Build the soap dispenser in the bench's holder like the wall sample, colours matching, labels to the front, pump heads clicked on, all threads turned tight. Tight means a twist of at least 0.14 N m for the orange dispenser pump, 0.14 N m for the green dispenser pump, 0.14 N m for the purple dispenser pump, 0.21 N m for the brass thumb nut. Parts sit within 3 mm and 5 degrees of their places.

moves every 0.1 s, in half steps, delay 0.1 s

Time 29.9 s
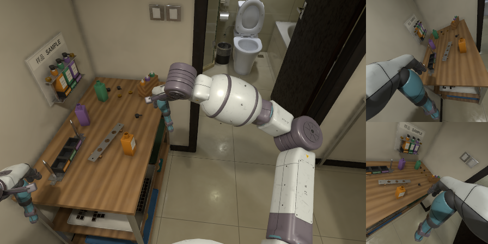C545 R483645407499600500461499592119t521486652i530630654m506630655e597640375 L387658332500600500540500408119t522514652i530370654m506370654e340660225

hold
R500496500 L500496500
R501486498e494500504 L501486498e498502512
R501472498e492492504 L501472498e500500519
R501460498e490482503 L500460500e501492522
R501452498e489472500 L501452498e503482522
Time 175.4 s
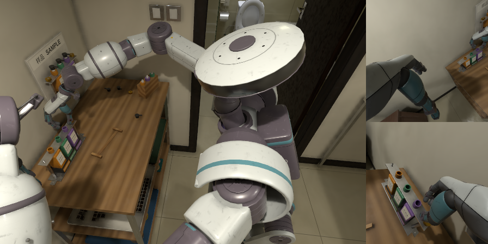C545 R353695447499600500408500460031t526533653i534585654m509585654e476615507 L398612320500600501598500480119t522514652i530370654m506370654e448637234

R496500499t495497500
R482502491t495497500
R467502486t495497500
R454502503t495499500
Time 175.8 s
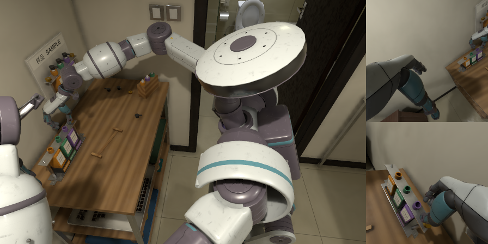C545 R351695446499600500408499460035t523530653i534585654m509585654e475615506 L398612319500600501598500480119t522514652i530370654m506370654e448637234

R456500529t497500500
R475500551t501501500e496508499
R500500558
R529498543
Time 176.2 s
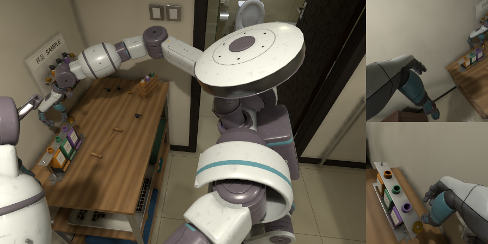C545 R344695452500600500408500460035t520530653i534585654m509585654e471618503 L398613319500600501598500480119t521514652i530370654m506370654e448637234

R546498519t501501500
R548500496
R540502483
R526502469t504499501
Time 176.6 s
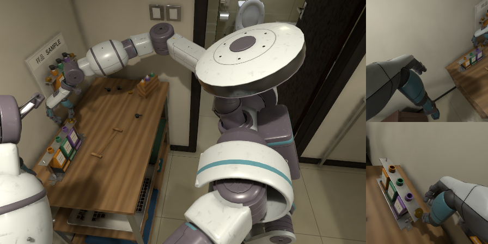C545 R352694456499600500408499460032t517533652i534585654m509585654e478617509 L398612320500600501598500480119t522514652i530370654m506370654e448637234

R515504459t508497501e494486494
R498504459t510500501
R483506458t512504500
R467510461t510508500
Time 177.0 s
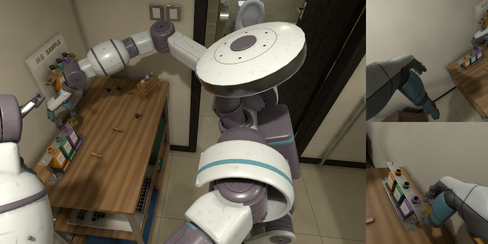C545 R355693450499600501408500460042t518523654i534585654m509585654e479614509 L399612320500600501598500480119t521514652i530370654m506370654e448637234

R456512469t508510499
R449506499t501505499
R455500530t496500500
R478498554t495498500e496508499
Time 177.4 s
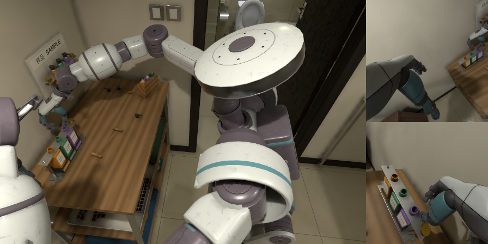C545 R346695446500600500408500460032t527533653i534585654m509585654e472617503 L398613319500600501598500480119t521514652i530370654m506370654e448637234

R502498558t496498500e515502516
R527496542t498499500
R546502519
R548500496
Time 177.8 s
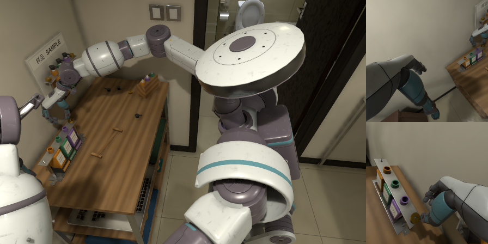C545 R348695456499600500408499460033t521531653i534585654m509585654e474618506 L398613320500600501598500480119t522514652i530370654m506370654e448637234

R543500486
R537504486
R535510491t507497501
R522508499t507499501
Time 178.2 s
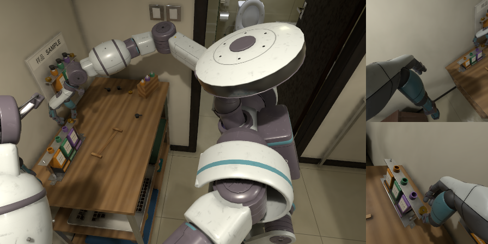C545 R356695455499600501408499460035t518530653i534585654m509585654e480616511 L398612320500600501598500480119t521514652i530370654m506370654e448637234

Rt503500500
Rt500501500
Rt498501500
hold
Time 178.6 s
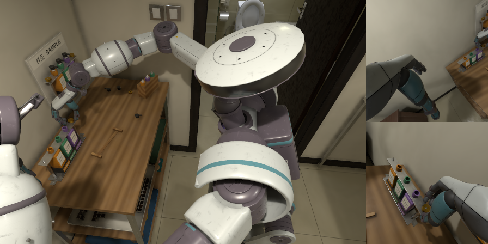C545 R358695455499600500408499460035t523530653i534585654m509585654e482617512 L398612320500600501598500480119t522514652i530370654m506370654e448637234

Rt499503500i500498500m500496500
R501500498t500505500i500496500m500495500
Rt500505500m500495500
Rt500505500i500496500m500495500
Rt500505500i500496500m500495500
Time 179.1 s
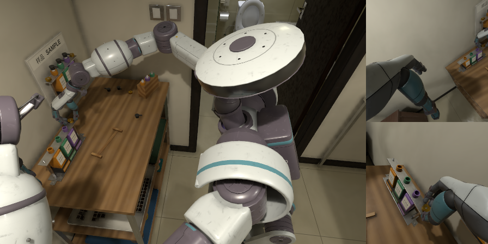C545 R358695455499600500408500460026t522534653i534582654m509581655e482617512 L398612320500600501598500480119t521514652i530370654m506370654e448637234

Rt500499500i500496500m500495500
Ri500496501m500495500
Ri500496500m500500499
Ri500495500
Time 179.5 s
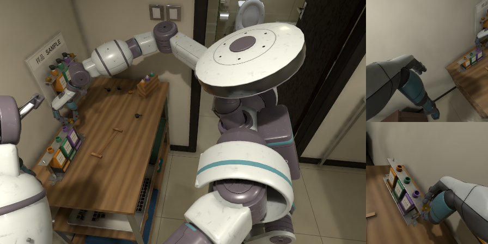C545 R358695455499600500408499460022t522535654i534578655m509576655e482616512 L398612320500600501598500480119t521514652i530370654m506370654e448637234

Ri500494500
R500500500500512500500t500507498i499497499m500497499e499484497
R500502500500534500500t501518496i498493497m500492498
R502502501501552498500t502527492i497488495m499488496
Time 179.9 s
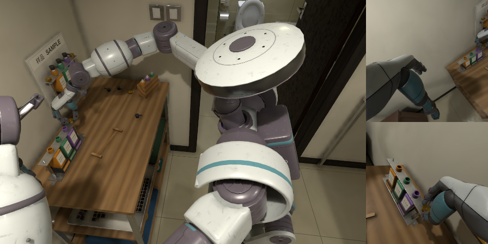C545 R358695454499600500407499462020t522534653i534574655m509576654e482616512 L398613320500600501598500480119t521514652i530370654m506370654e448637234

R499500502501560498500t504526491
R499500502502562501500t505521494i498489496e483470481
R499500504502564501500t507524493i498488496m500488495
R499500504502564501500t509527491i498487495m500486494
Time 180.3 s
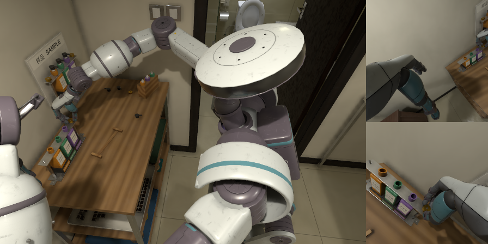C545 R358696454500600500400500499015t517538652i534573654m508575654e480610510 L398612319500600501598500480119t521514652i530370654m506370654e448637234

R499500504502564501500t510530489i497486494m499485493
R499500504502564501500e464486464
R499500504501564498500t511530489i496487495
R499498504501564498500t512530489
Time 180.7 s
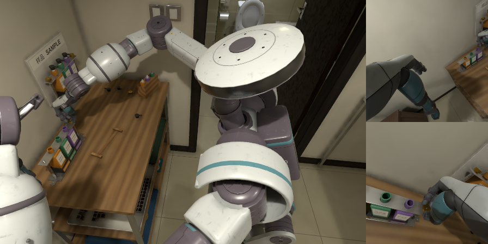C545 R358696454499600500411499546014t516538652i535572654m508574654e473607503 L398612319500600501598500480119t522514652i530370654m506370654e448637234

R498500506503564499500
R498500506503554499500e461496456
R501498504503532499500t515531489
hold
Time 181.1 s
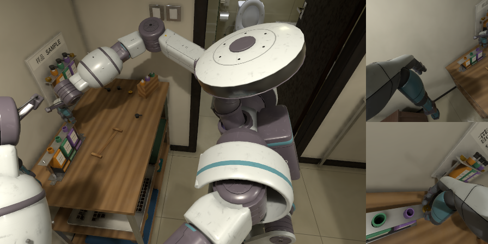C545 R357696454500600500432500573015t513538652i534572654m508574654e468607497 L398613319500600501598500480119t521514652i530370654m506370654e448637234

Rt516532488i497486494m500488494
Ri497484494m500492496
R496500499t512526492i497487495m500494497
Rt504510498i499495499m500498499
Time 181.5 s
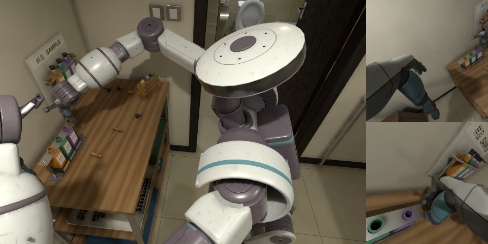C545 R358696455500600501436499577013t517538653i534574654m508569652e467606496 L398612320500600501598500480119t522514652i530370654m506370654e448637235

Rt499500500i499500500m499500500
Rt500499500i500501500m500501500
Rm500501500
R497500497498500499500t501500500i500501500m500502500
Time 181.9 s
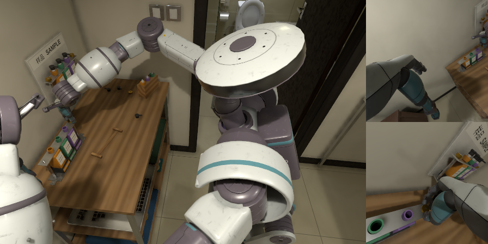C545 R358695455500600501436499577017t516535653i534575655m508569652e467606496 L398612320500600501598500480119t521514652i530370654m506370654e448637234

Rt501499499i500503500m500503500
Rt503496500i500507500m500510501
Rt505494500i500509500m501515502
Rt506495500m501514502
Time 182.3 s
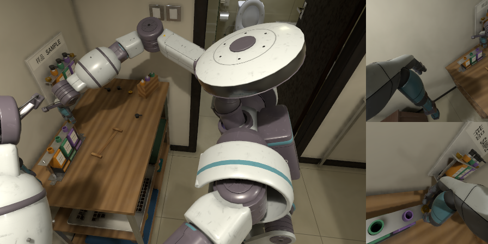C545 R358695455500600501437499577023t516532653i534578654m508574652e467606496 L398612320500600501598500480119t521514652i530370654m506370654e448637234

Rt504499500m501506501
Rt501502500
hold
hold
hold
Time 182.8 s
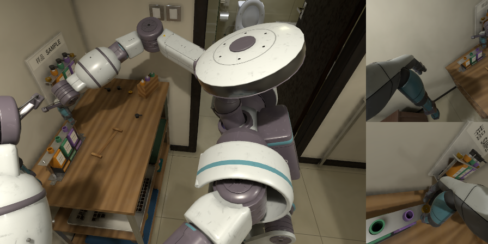C545 R358695455500600500436500577034t521530653i534585655m509586654e467606496 L398613320500600501598500480119t522514652i530370654m506370654e448637234

hold
R500502500500498500500
R500502500500482500500
R500500500500462500500
R502500501500450500500
R502500501498446499500e537502539
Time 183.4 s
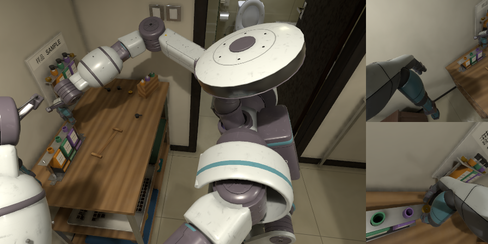C545 R357696455500600501425500566034t521530653i534585655m509586654e469607498 L398613319500600501598500480119t521514652i530370654m506370654e448637234

R501500498497444501500
R501498498497446501500e533504533
R500500500497446501500
R498498499497446501500e528506527
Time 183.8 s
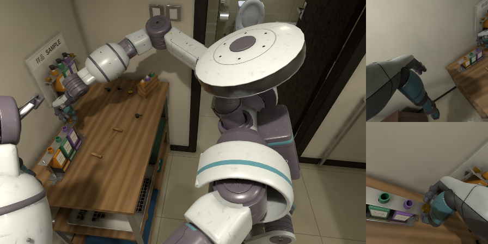C545 R358696455500600501406500534034t521530653i534585655m509586654e475608505 L398613320500600501598500480119t521514652i530370654m506370654e448637234

R499500502497446501500
R500500500497446501500
R499498502497446501500e519510518
R500498500497448501500
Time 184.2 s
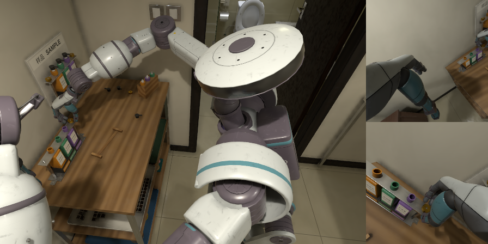C545 R358696455500600501400500497034t521530653i534585655m509586654e480609510 L398612320500600501598500480119t521514652i530370654m506370654e447638235

R500498500500464500500
hold
hold
hold
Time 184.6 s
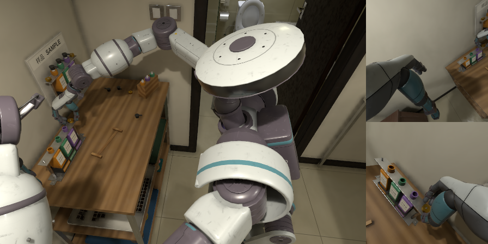C545 R358696455500600501403500477034t521530653i534585654m509585654e481611511 L398613320500600501598500480119t521514652i530370654m506370654e448637234

Rt500502500i500497500m500498500
R500500500t500504500i500495500m500496500
R501500498
Rt500504500i500495500m500496500
Rt500503500i500495500m500496500
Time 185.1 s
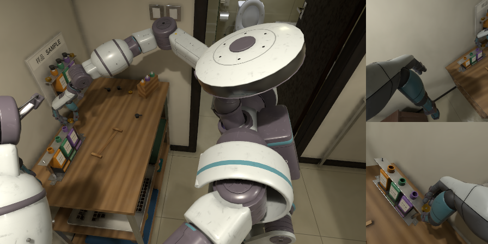C545 R358696455500600501403500477027t521534653i534580655m509582654e482611511 L398612320500600501598500480119t522514652i530370654m506370654e448637234

Rt500503500i500495500m500496500
Rt500498500i500495500m500496500
Ri499500500m500496500
Rm500496500
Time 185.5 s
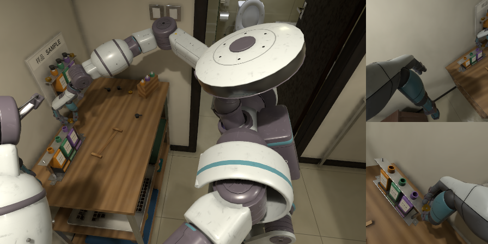C545 R358695454500600501403500477022t521534653i534576655m509577654e481611511 L398612320500600501598500480119t522514652i530370654m506370654e448637234

Rm500496500
Rt501506499i500496499m500499499
Rt502517496i499490497m499494497
Rt503526492i498485495m499490495
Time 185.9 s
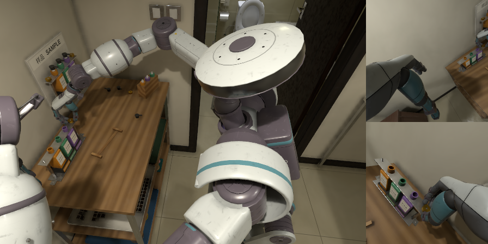C545 R358696454500600501403500477020t521535653i534576655m509575654e481611511 L398613320500600501598500480119t521514652i530370654m506370654e448637234

Rt502522494i498488496m499491496
Ri498487496m500491496
Rt503523493i498486496m499489496
Rt503527491i497484495m499488495
Rt503521494i498487496m499491496
Rt503522493m500491496
Rt504525492i498486495m500489495
Rt504529490i497485494m500488494
Rt504530489i496485494m499487494
R499500502500510500500
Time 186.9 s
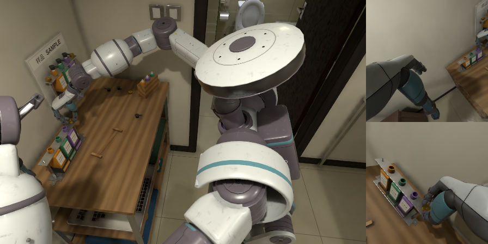C545 R358696454500600501403500477016t521537653i535573654m509574654e482611511 L398613320500600501598500480119t521514652i530370654m506370654e448637234

R499500502500528500500
R499500502500546500500e491476488
R499500504500554500500
R499500504500556500500t509529489
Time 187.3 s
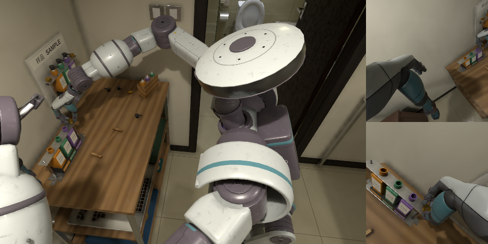C545 R358696454500600500400500497016t516538652i534573654m508575654e481609510 L398612319500600501598500480119t522514652i530370654m506370654e448637234

R499500504502556501500e477486477
R499500504503556499500
R497500501503556499500t512530490i497484494
R498500499503556499500
